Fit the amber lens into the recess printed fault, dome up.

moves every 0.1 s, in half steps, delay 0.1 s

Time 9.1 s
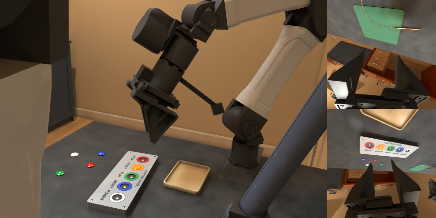C520 R496568386452586486527500404045 L414564291479585548437526427075

done
